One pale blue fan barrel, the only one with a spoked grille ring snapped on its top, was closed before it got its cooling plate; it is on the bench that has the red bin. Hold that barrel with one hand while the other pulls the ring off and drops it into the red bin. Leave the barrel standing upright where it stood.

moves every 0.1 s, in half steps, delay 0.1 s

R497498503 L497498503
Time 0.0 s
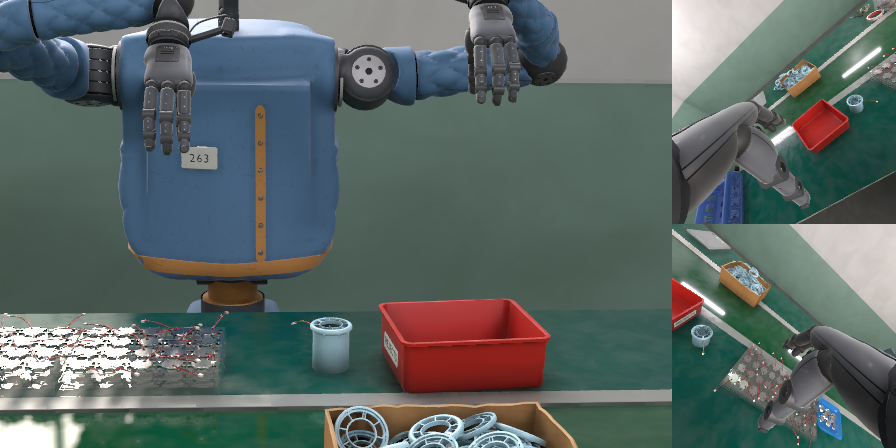C514 R441558621500600500506500400096t517487622i529606624m506607625r482607621e362523646 L555543651500600500494500600096t517513622i529394623m506393625r482393621e592537728

hold
Rr501490501
Rr504458495
Rr505437468
Rr503450449
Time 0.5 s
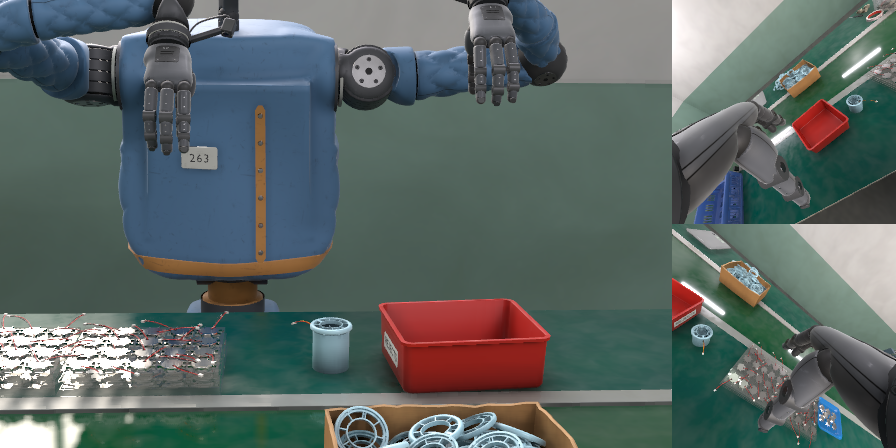C514 R441558621500600500506500400096t517487622i529606624m506607625r485576620e362523646 L555543651500600500494500600096t517513622i529394623m506393625r482393621e592537728

Rr501479455
hold
Rr500500493
hold
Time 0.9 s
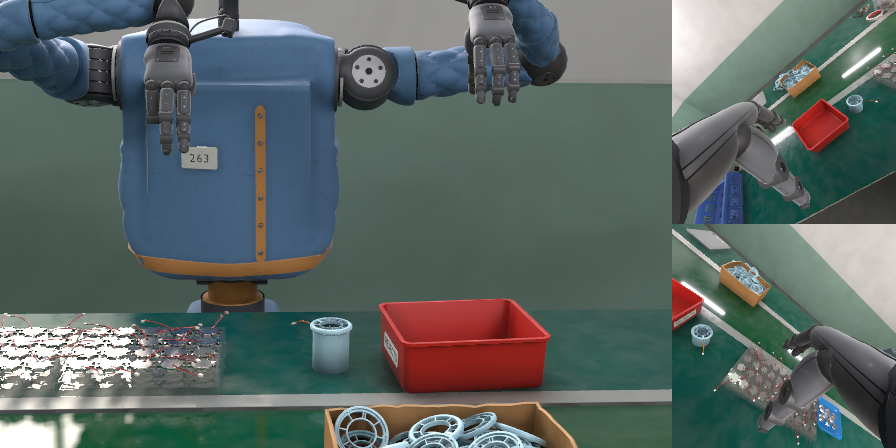C514 R441558621500600500506500400096t517487622i529606624m506607625r487540568e362523646 L555543651500600500494500600096t517513622i529394623m506393625r482393621e592537728

Rr500500499
Lr501511502
Lr504542495
Lr505563468
Lr503550450
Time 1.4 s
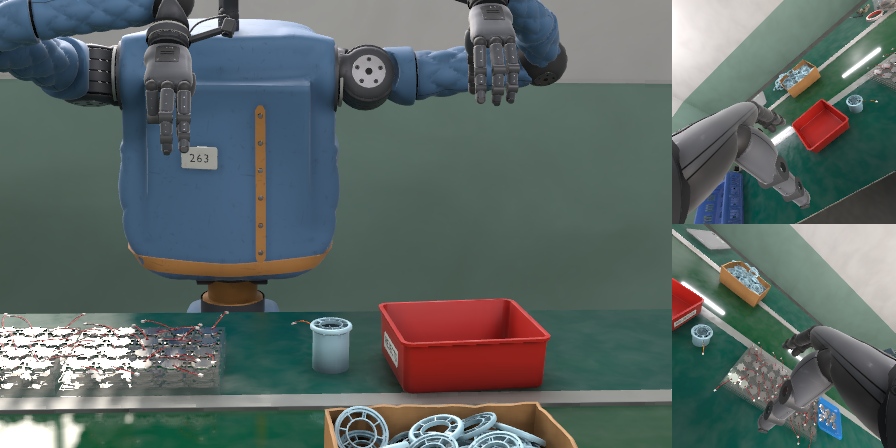C514 R441558621500600500506500400096t517487622i529606624m506607625r487540567e362523646 L555543651500600500494500600096t517513622i529394623m506393625r484411622e592537728

Lr501522458
hold
Lr500501493
Rt500501500 Lr500499495
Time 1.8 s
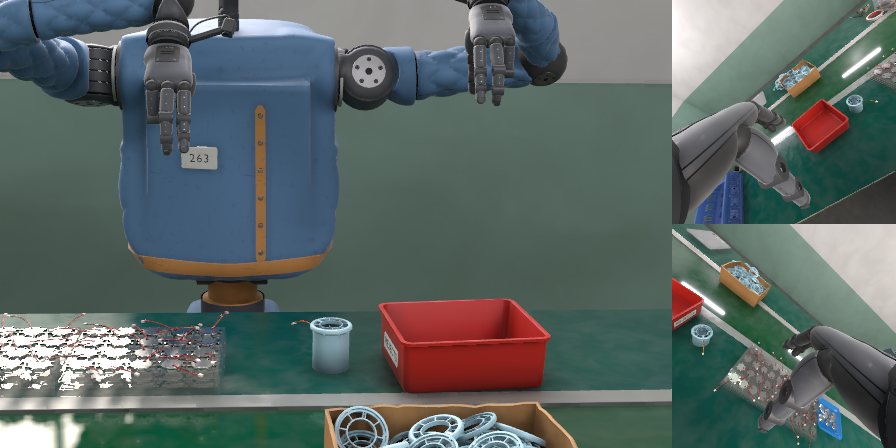C514 R441558621500600500506500400096t517487622i529606624m506607625r487540567e362523646 L555543651500600500494500600096t517513622i529394623m506393625r487461572e592537728

R503502503498502496500t500506502i499494501m500494500 L507506504t500494502i499506501m500506500
R512512502498504493500t500511502i499489501m500488500 L519520503500502500500t500489502i499511501m500512500
R523528501496508486500t500507501i499493500m500488500 L534546497500504500500t500488501i499507500m500512500
R534542500495512478500t500504500i500495500m500495500 L546572489500506500500t500495500i500505500m500505500e490630463
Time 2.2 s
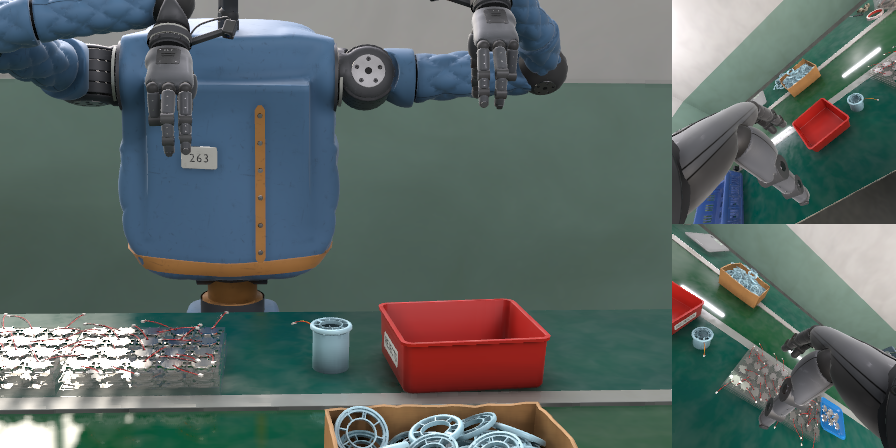C514 R443560621502600499505499400090t517493624i528599625m506601625r487540567e362524645 L557545651500600500494500600091t517507624i528401625m506399625r487460567e593543726

R540550500494514474500t500503500i500497500m500497500 L533588476501506498500t500497500i500503500m500503500e486602486
R538552498494514474500t500501500i500498500m500499500 L510592461500506497500t500497501i500505501m500503500r500500499e487560502
R537552497492514472500t500510501i500494501m500494500r500500498 L480582449500506497500t500489501i499507501m500507500r500500497e494524498
R536556491493514471500t500502500i500499500m500499500r500500499 L457572440500506500500t500498500i500502500m500501500r500500499e497504479
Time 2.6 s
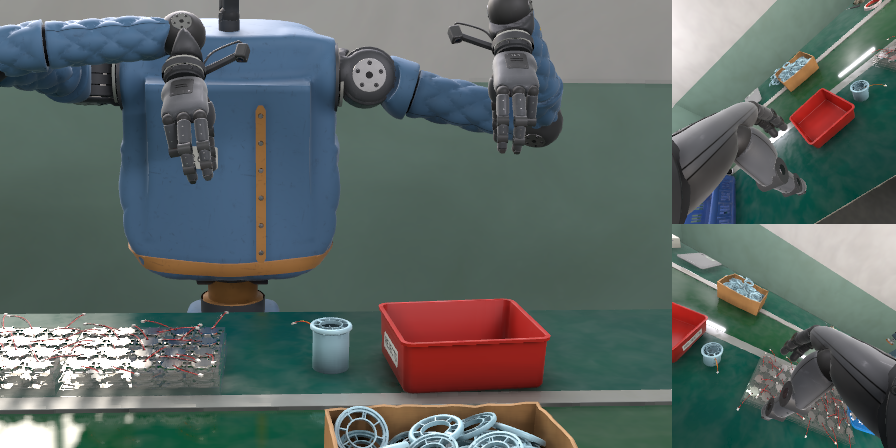C514 R452570620520598494494495400079t517498624i528594625m506594625r487540567e365532642 L564564645500600500499500600077t517500624i528407625m506407625r487460567e590565722

R535556490495514472500t500506501i500496501m500497500 L439558435498506499500t500493500i500503500m500503500r500500499e493510452
R532552490495514475500t500498499i500502500m500502500r500500501 L432546437498504499500t500505499i500496499m500497500r500500502e483524430
R532552487492514475500t500498499 L425538439499504502500e470538417
R532554487492514475500 L418534439499506502500r500500501e458546407
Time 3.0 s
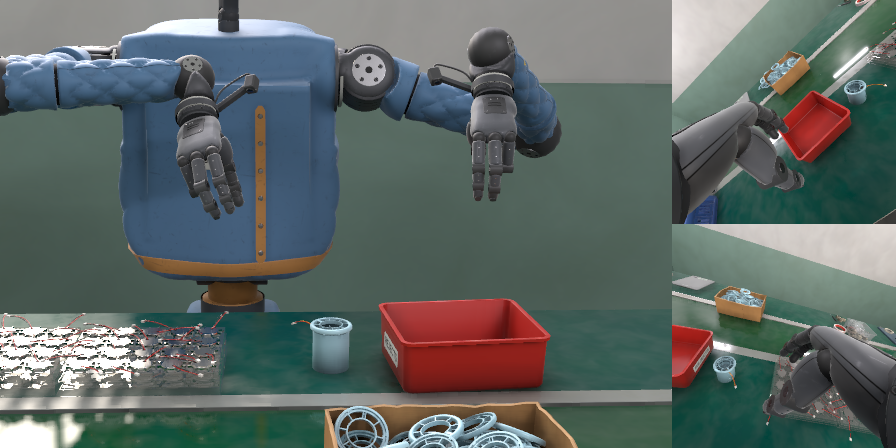C514 R461583618538591487482493402071t517503624i528591625m506591625r487540566e369544640 L553578631500600501503499600068t517494624i527410625m506410625r487460566e588569712

R530558486494514474500 L413532439497508500500i500499500
R530558483495514472500 L410530439498506499500
R530556483492514472500 L411528441498506499500
R530558483492514472500e525558508 L410526442497506500500
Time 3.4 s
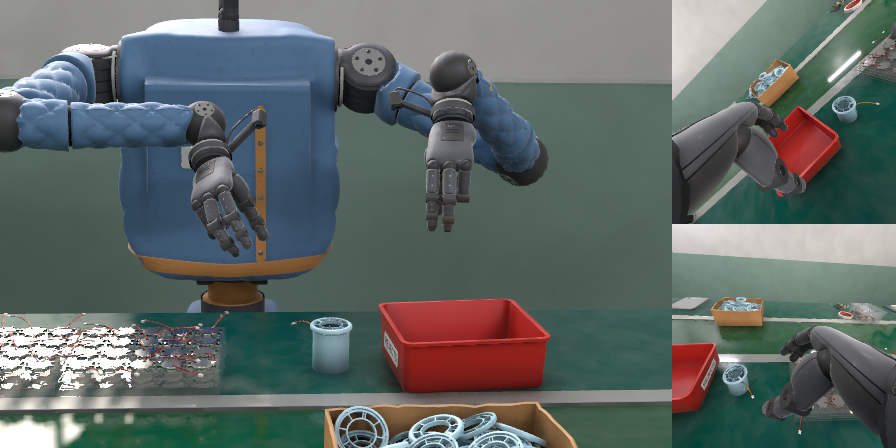C514 R469595613554581478471493405076t517501623i528593625m506593625r487540567e373557640 L534586617500600501507499600076t517499624i528407625m506407625r487460567e578578693

R531558485494514474500e535504496 L410526445499506502500
R530556483495514475500e562430482 L415526449500506500500
R528554482494514474500e592394484 L417530453498506499500
R524556481494516474500e618406497 L415536454497506500500
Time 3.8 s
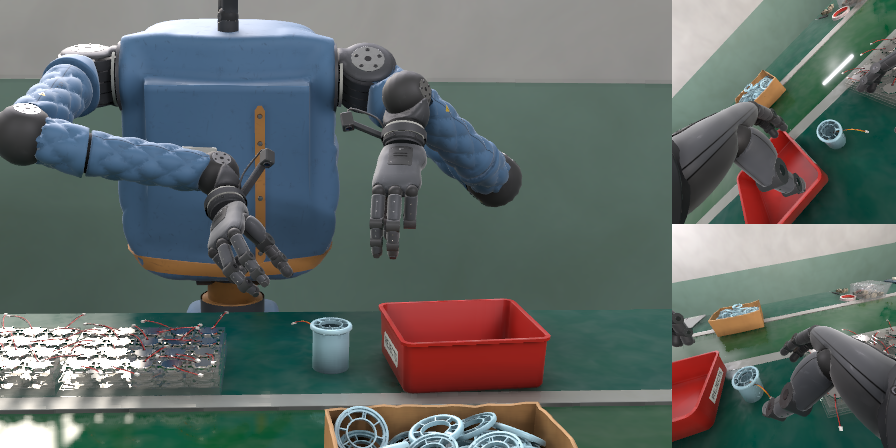C514 R476608609566568468460495409076t517501623i528593625m506593625r487540567e382557639 L515592604500600501512499599076t517499624i528407625m506407625r487460567e564583677

R520552483495516478500e614442510 L420538461499506502500
R514538486496512483500e585476514 L444536476
R506520492499506489500e551494511 L471524491497502500500
L487512500
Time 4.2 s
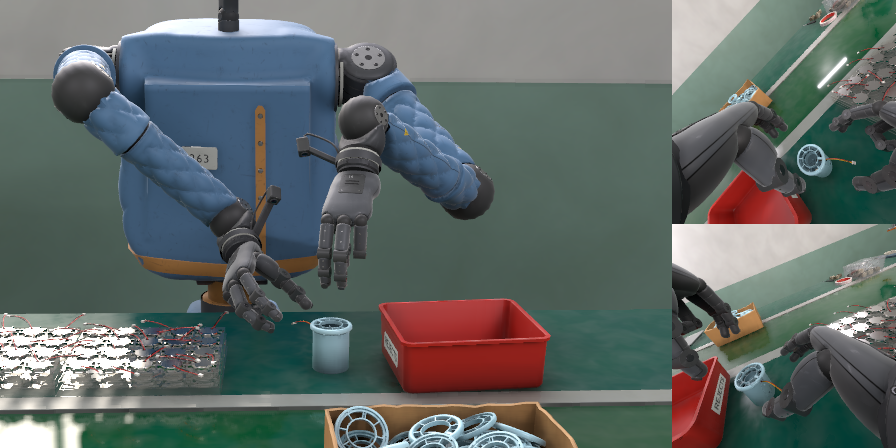C514 R482619605573555458451499413076t517501623i528593625m506593625r487540567e405544640 L499601596500600501516499599076t517499624i528407625m506407625r487460567e552587670

R499500502500502500500
hold
hold
hold
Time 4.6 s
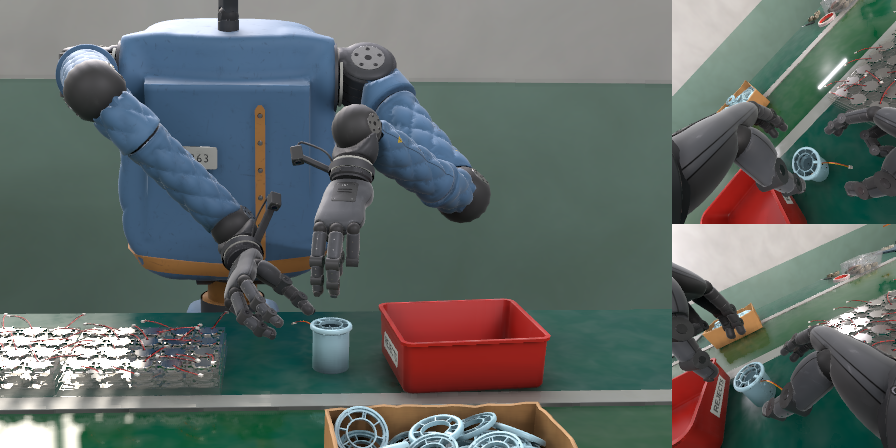C514 R482620604573553457449500414076t517501623i528593625m506593625r487540567e407543641 L498603596500600500516500599076t517499624i528407625m506407625r487460567e551588670

hold
R496496505 L499494504
R496494505
hold
L499496502
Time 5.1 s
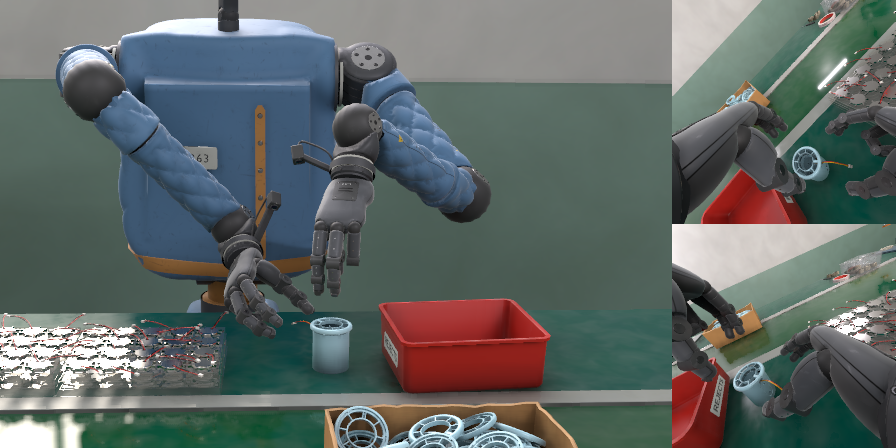C514 R482620605573553457449500414076t517501623i528593625m506593625r487540567e407543641 L498602596500600500516500599076t517499624i528407625m506407625r487460567e552588670

hold
Rt500502500i500501500m500499500 Lt500499500i500501500m500501500
R506502500t500504500i500497500m500496500 Lt500497500i500502500m500502500
R512508495 L499500502t500492501i500504501m500504500r500500498
R523516488m500497500 L499508502t499500500i500501500m500501500r500501500
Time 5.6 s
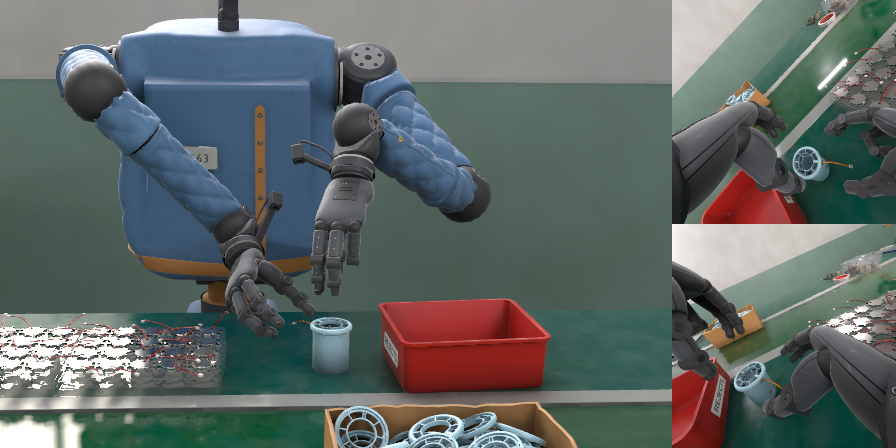C514 R483621604573553457449500414071t517503623i528591625m506591625r487540567e407544641 L498602596500600500516500599072t517497624i528408625m506408625r487460567e552588670

R534522482t500504500i500501500 L500516503t500502500m500499500r500500501
R538526480t500509501i500498500m500496500r500500498e523544509 L500518503r500500501
R538526480t500502500i500501500m500499500r500500499e522546511 L499518502
R534522482t500497500i500498500m500501500r500500501 L497518500
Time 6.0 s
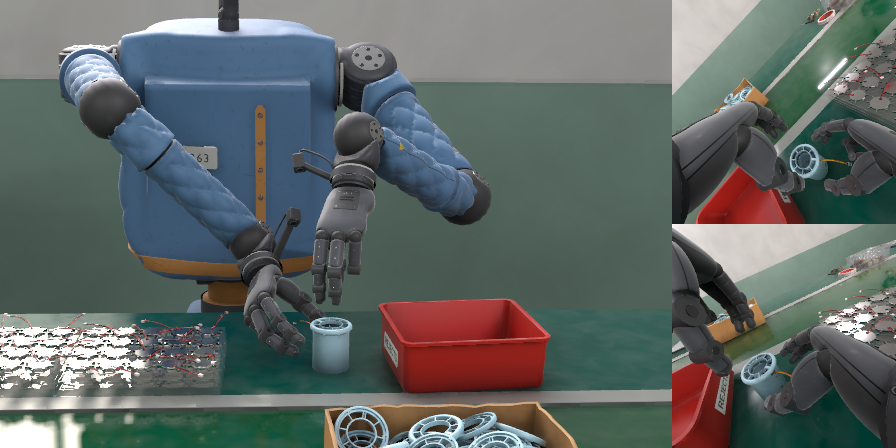C514 R491626600573553457449500414063t517509624i527590625m506587625r487540566e412550642 L498606596500600500516500599072t517497624i528409625m506409625r487460567e552589671

R527516486500500497500r500500501 L499514502
R518512491m500501500 L497508503500500500500
R508508496 L497506503
R503502497
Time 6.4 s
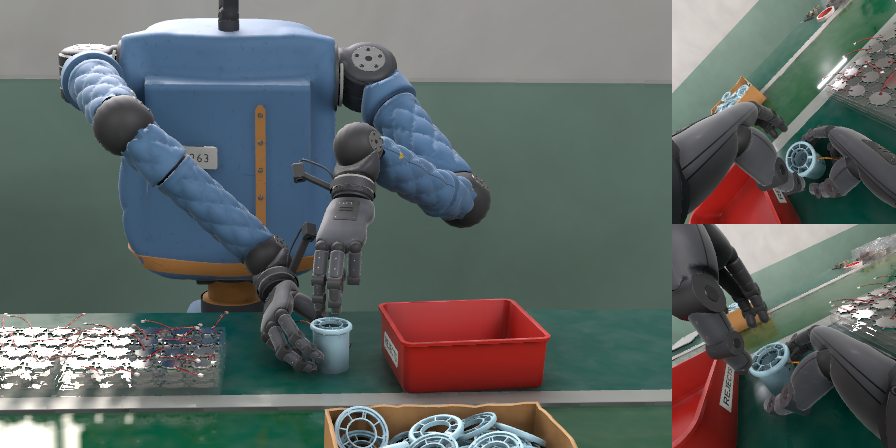C514 R496631597573553457449500414067t517505624i527588625m506589625r487540567e417557645 L498609596500600500516500599072t517498624i528409625m506408625r487460567e552591673

R500500500
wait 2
Rt500501500i500501500
R497496503t500503500i500497500m500496500
R497494503t500505500m500495500
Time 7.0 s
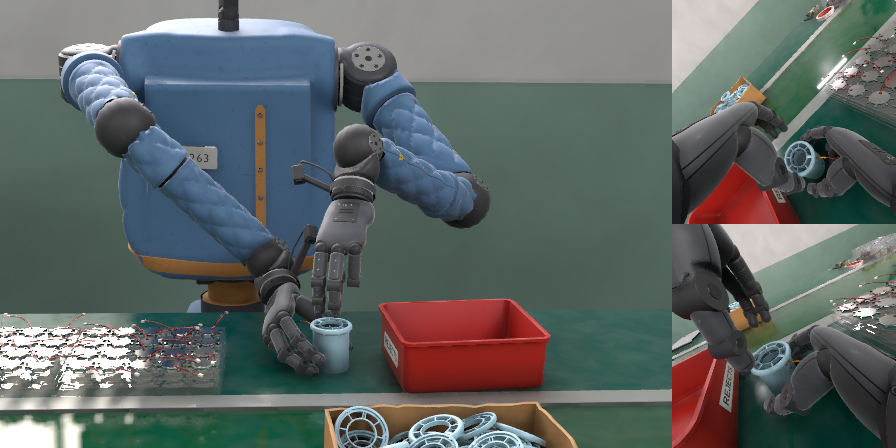C514 R497631596573553457449500414067t517505624i527589625m506589625r487540567e417558645 L498610596500600500516500599072t517498624i528409625m506408625r487460567e552591673

Rt500505500m500495500
Rt500504500i500497500m500495500
Rt500504500i500497500m500495500
Rt500504500i500496500m500495500
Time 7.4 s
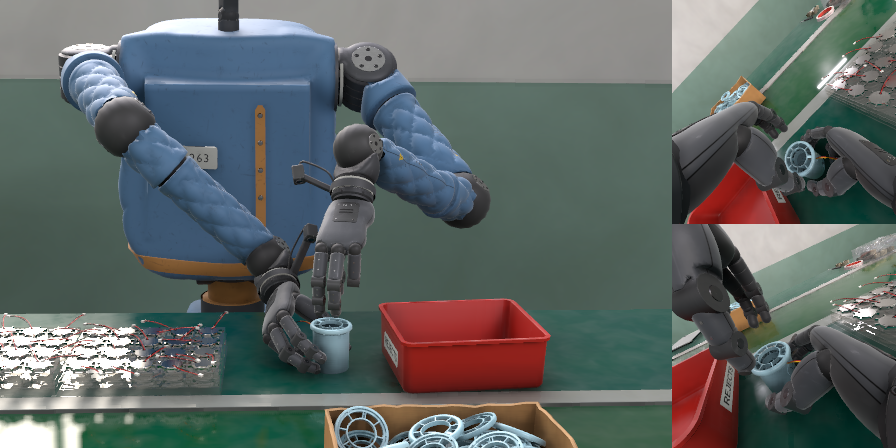C514 R497631596573553457449500414057t517510624i527585625m506583625r487540567e417558645 L498610596500600500516500599072t517498624i528409625m506408625r487460567e552591673

Rt500504500i500496500m500495500
Rt500504500i500496500m500495500
Rt500499500i500495500m500500499
Ri500495500m500501500
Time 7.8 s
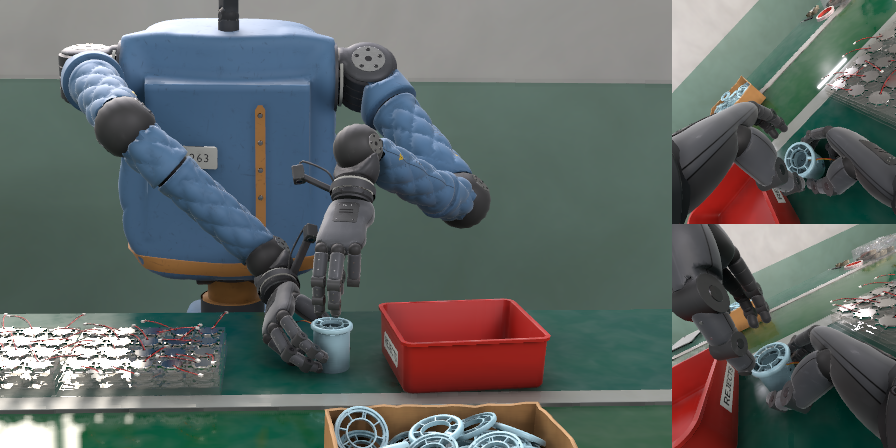C514 R497631596573553457449500414049t517513624i527580625m506578625r487540567e417558645 L498610596500600500516500599072t517498624i528409625m506408625r487460567e552591673

Ri499494500
R499496502t500508499i500497499m500496499
Rt501526496i499490498m500488497r500500498
Rt503540489i499483496m500482494r500500497
Rt504542487i498479495m500480494r500500497
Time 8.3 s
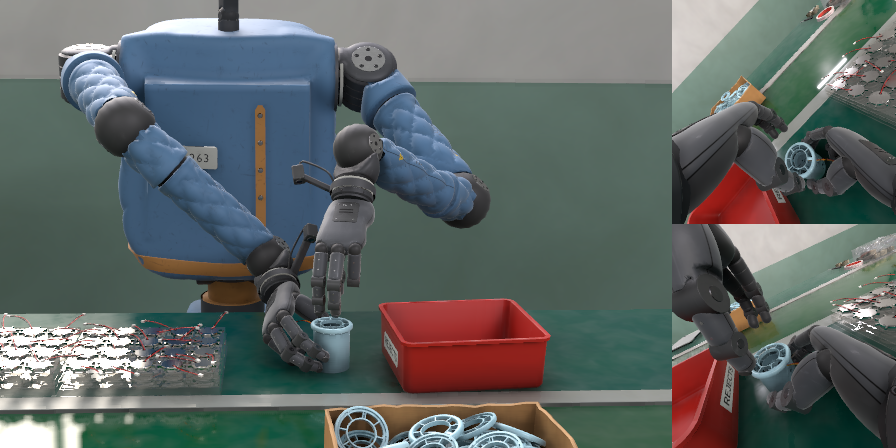C514 R497631596573553457449500414046t517514623i526576625m506577624r487540566e417558645 L498610596500600500516500599072t517498624i528409625m506408625r487460567e552591673

Rt505543486i498477494m500478493r500500497
Rt505542486r500500497
Rr500500497
Rr500500497
